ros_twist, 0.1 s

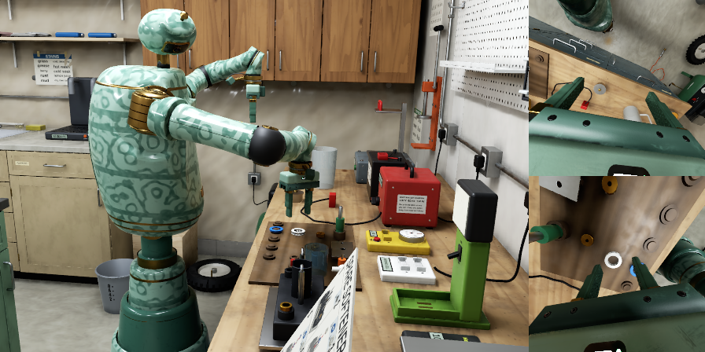R 439 -98 87, -1 0 -100, -90 -43 1, 53. L 309 341 310, 0 0 -100, 0 100 0, 110. Base. Camera 276 -1489 542, 4 97 -24, 100 -4 1

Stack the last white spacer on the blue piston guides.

right_twist: {linear: {x: 0.008, y: 0.039, z: -0.111}, angular: {x: 0.00, y: 0.01, z: 0.18}}
right_gripper: {position: 0.053}
left_twist: {linear: {x: 0.000, y: 0.000, z: 0.000}, angular: {x: 0.00, y: 0.00, z: 0.00}}
left_gripper: {position: 0.110}
cmd_vel: {linear: {x: 0.000, y: 0.000}, angular: {z: 0.00}}
